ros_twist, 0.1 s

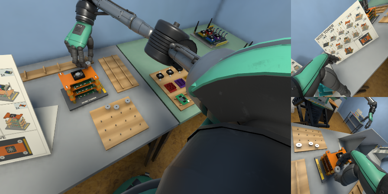R 567 -240 121, -1 3 -100, -44 90 3, 27, tips 15 26 124, 23 67 125, 7 68 125, -10 40 65, -22 39 59. L 383 372 213, 0 0 -100, -88 48 0, 96, tips 15 12 123, 21 -106 124, 4 -106 125, -13 -107 122, -28 -104 102. Base. Head -46 46. Camera 112 -57 483, 38 -50 -78, -71 -70 10

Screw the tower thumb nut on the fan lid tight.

right_twist: {linear: {x: -0.004, y: 0.002, z: 0.000}, angular: {x: 0.02, y: 0.00, z: 0.03}}
right_gripper: {position: 0.026}
right_thumb: {thumb_x: 0.000, thumb_y: 0.000, thumb_z: 0.000}
right_index: {index_x: 0.000, index_y: 0.000, index_z: 0.000}
right_middle: {middle_x: 0.000, middle_y: 0.000, middle_z: 0.000}
right_ring: {ring_x: 0.000, ring_y: 0.000, ring_z: 0.000}
right_little: {little_x: 0.000, little_y: 0.000, little_z: 0.000}
left_twist: {linear: {x: 0.000, y: 0.000, z: 0.000}, angular: {x: 0.00, y: 0.00, z: 0.00}}
left_gripper: {position: 0.096}
left_thumb: {thumb_x: 0.000, thumb_y: 0.000, thumb_z: 0.000}
left_index: {index_x: 0.000, index_y: 0.000, index_z: 0.000}
left_middle: {middle_x: 0.000, middle_y: 0.000, middle_z: 0.000}
left_ring: {ring_x: 0.000, ring_y: 0.000, ring_z: 0.000}
left_little: {little_x: 0.000, little_y: 0.000, little_z: 0.000}
cmd_vel: {linear: {x: 0.000, y: 0.000}, angular: {z: 0.00}}
head: {pan: 0.00, tilt: 0.00}
